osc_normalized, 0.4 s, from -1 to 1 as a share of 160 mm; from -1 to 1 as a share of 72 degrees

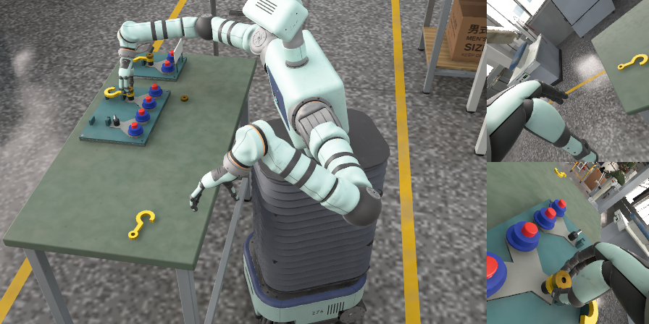R 572 -447 866, 0 0 -100, 48 88 0, 23, tips 12 21 104, 18 57 105, 3 56 105. L 392 427 1088, 0 0 -100, -100 0 0, 81, tips 13 10 103, 18 -89 104, 3 -89 105. Base. Camera 507 1342 2022, -15 -73 -66, -98 22 -2

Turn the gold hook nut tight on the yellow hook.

[-0.001, 0.001, -0.003, -0.004, -0.001, -0.630, 0.82, 0.013, 0.038, -0.013, -0.004, -0.023, -0.010, 0.000, -0.013, -0.003, -0.003, -0.002, 0.002, 0.000, 0.000, 0.000, -1.00, 0.000, 0.000, 0.000, 0.000, 0.000, 0.000, 0.000, 0.000, 0.000, 0.000, 0.000, 0.000]
